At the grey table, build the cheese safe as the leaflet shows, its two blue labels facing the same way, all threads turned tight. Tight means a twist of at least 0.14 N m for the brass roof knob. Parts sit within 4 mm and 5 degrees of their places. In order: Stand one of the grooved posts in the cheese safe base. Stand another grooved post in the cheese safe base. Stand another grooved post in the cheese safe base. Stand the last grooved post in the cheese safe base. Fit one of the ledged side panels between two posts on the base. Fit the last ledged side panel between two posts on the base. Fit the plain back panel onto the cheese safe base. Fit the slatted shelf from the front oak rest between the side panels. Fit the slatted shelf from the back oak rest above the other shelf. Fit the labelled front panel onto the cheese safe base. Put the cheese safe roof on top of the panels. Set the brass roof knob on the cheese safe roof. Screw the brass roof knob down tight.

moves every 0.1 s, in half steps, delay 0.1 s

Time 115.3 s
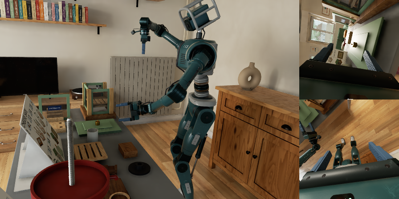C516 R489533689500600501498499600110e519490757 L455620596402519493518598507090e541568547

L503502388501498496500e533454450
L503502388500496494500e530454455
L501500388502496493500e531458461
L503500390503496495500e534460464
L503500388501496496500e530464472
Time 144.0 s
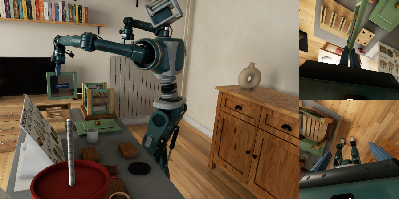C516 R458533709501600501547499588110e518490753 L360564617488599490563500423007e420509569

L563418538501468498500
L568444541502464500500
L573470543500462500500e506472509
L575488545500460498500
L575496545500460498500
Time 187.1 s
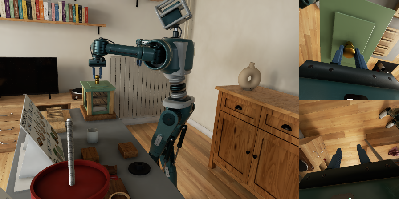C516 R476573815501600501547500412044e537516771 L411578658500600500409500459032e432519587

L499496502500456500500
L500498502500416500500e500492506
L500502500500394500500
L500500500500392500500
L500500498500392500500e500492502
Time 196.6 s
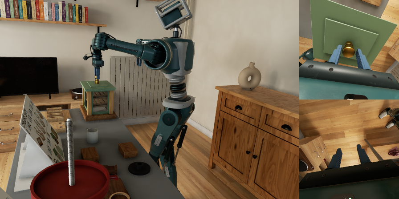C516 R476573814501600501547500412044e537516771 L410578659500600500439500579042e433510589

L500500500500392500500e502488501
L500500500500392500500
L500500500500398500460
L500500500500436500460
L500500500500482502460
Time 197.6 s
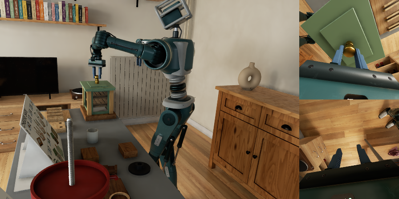C516 R476573815501600501547500412044e537516771 L411578658501600500420501560032e433510589

L500500500500608500500e499508496
L500500500500608500500
L500500500500610500500e500504498
L498500500500610500500
L500500500500608500500
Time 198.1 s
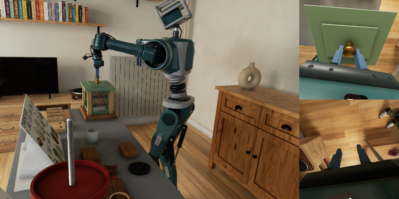C516 R476573815501600501547500412044e537516771 L411578658500600500496500600032e433512588

L500500500500608500500e500506498
L500500500500610500500
L500500502500610500500
L500500502500608500500e500504498
L500500502500608500500
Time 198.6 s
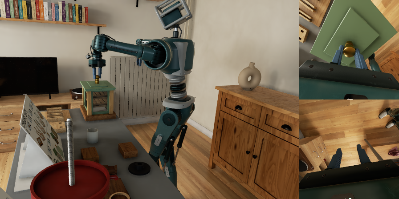C516 R476573815501600501547500412044e537516771 L411578658500600500581500559032e433514588

L500500500500608500500
L500500500500610498500
L500500500500610500500e500502500
L500500500500608500500
L500500500500608500500
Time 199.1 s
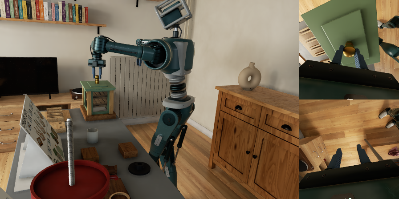C516 R476574814501600501547500412044e537516771 L411578658500600500594500465032e433516587

L500500500500610500500e499504502
L502500500500610500500
L502500501500608500500
L500500500500608500500
L500500500500608500500e500500500
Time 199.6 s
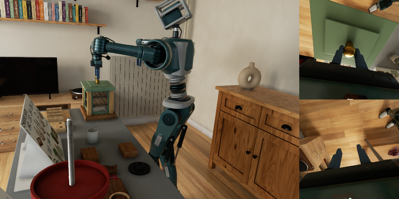C516 R476573815501600501547500412044e537516771 L411578658500600500523500403032e432518587

L500500500500610500500
L502500500500610500500
L500500500500608500500
L500500498500608500500e500500500
L500500500500602500500
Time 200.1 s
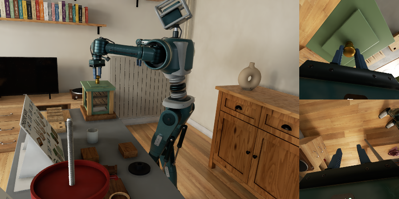C516 R476573815501600501547500412044e537516771 L411578658501600500431501427032e432519587

L502500500500566500500
L500500500500526500500
hold
hold
L501500498500498500510
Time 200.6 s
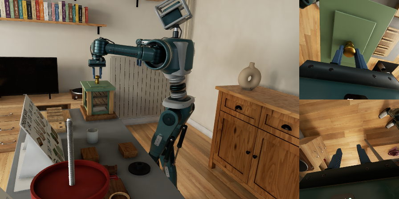C516 R476573815501600501547500412044e537516771 L411578658501600500409501459032e432519587

L501500498500492500500
L500500498500456500500
L500498500500416500500e500490502
L500500500500396500500
L500500500500392500500
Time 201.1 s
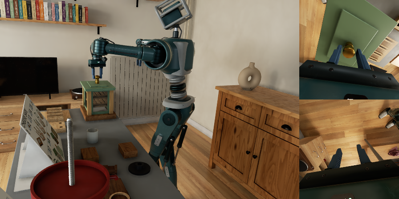C516 R476573815501600501547500412044e537516771 L411578658501600500432501426042e432518587

L500500500498392500500
L500500500498392500500e500494502
L500500500500394500500
L500500500500392502500
L500500500500392500500e502490500
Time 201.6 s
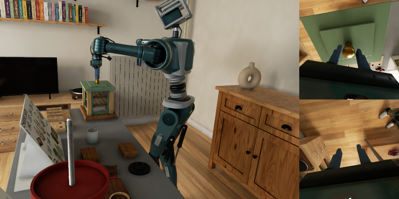C516 R476573815501600501547500412044e537516771 L411578658501600500523500403042e432517587

L500500500500392500500
L500498500500392500500
L500500500500392500500
L500500500500392500500e500492502
L500500500500394500500
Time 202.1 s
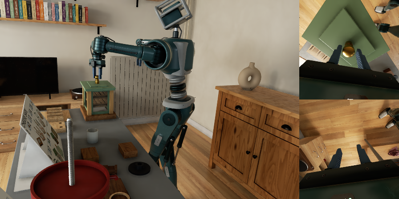C516 R476573815501600501547500412044e537516771 L411578658500600500594499465042e432516587

L500500500500392500500
L500502500500392500500e500496502
L500500500500392500500
L500498500500394500500e502490500
L500500500500392500500
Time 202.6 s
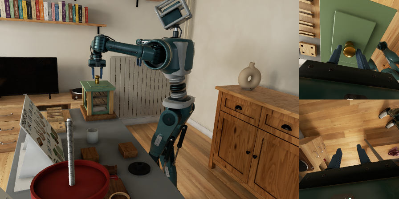C516 R476573815501600501547500412044e537516771 L411578658501600500581500558042e433514588

L500500500500400502460
L500500500500436500460
L500500500500482500462
L500500500500540500500e500494502
L500500500500584500500
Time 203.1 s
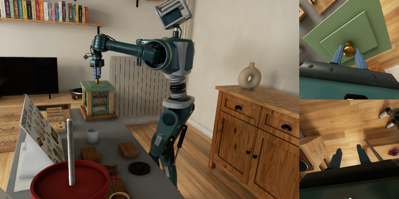C516 R476573815501600501547500412044e537516771 L411578658500600499541500591032e433513588

L500500500500604500500
L500500500500608500500
L500500500500608500500e500506498
L500500500500608500500
L500500500500608500500
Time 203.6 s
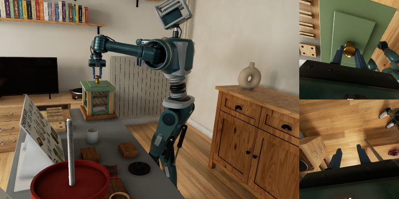C516 R476573815501600501547500412044e537516771 L411578658500600500599500511032e433515587

L500500500500608500500e500500500
L500500500500608500500
L500500502498608500500
L500500500498608500500
L500500500500608500500e500506498
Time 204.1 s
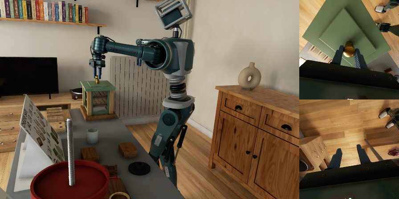C516 R476573815501600501547500412044e537516771 L411578658500600500572500431032e432517587

L502500500500608498500
L502500500498608499500e500502500
L500500500498608500500
L500500498498608500500
L500500500498608500500e500498502
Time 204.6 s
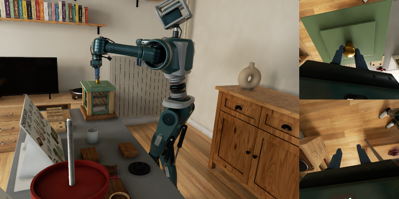C516 R476573815501600501547500412044e537516771 L411578658500600500483500402032e432518587

L502500500498608500500
L502500500498610500500
L500500500498602500500
L500500500500568500500
hold
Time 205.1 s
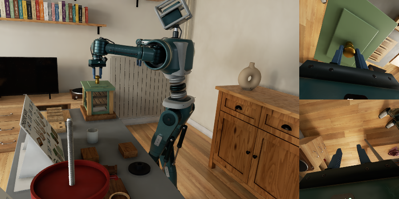C516 R476573815501600501547500412044e537516771 L411578658500600499412500453033e432519587

L500500500500508500500
hold
hold
L500500500500502500512
hold
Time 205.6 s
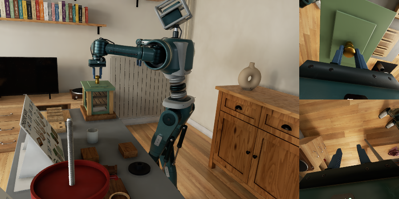C516 R476573815501600501547500412044e537516771 L411578658500600500409500458034e432519587

hold
hold
hold
hold
L500476500500500500525e502482500
L498452499
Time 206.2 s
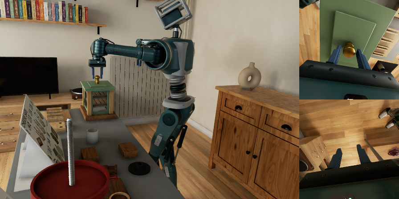C516 R476573815501600501547500412044e537516771 L411576658500600500409500459045e432518587

L492432492500496502500
L482426480503490505500
L469426467504484509500
L460430456507478511500
L458434455507476513500e514474459
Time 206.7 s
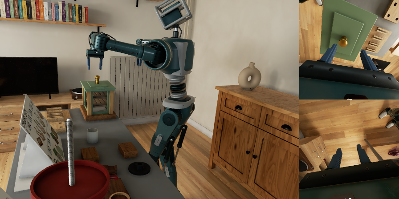C516 R476573815501600501547500412044e537516771 L405558652494600503414496449069e434511581

L458438457507478513500e514472466
L464446462507482511500e513484468
L471458468506484509500e509490477
L483476482
hold
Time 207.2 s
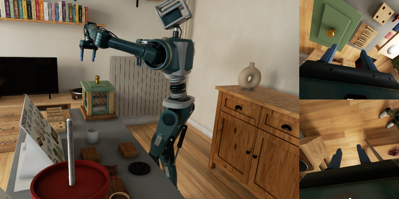C516 R476573814501600501547500412044e537516771 L397546643485599507423493436069e437507574

hold
hold
hold
hold
L500500500
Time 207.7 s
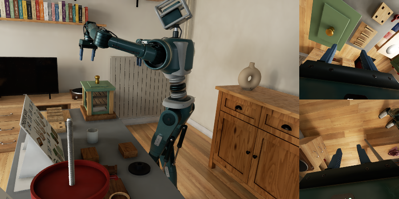C516 R476573814501600501547500412044e537516771 L397545643485599507423493436069e437507574

hold
hold
hold
hold
hold
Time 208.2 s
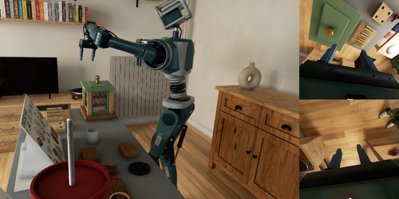C516 R476573815501600501547500412044e537516771 L397545643485599507423493436069e437507574

done
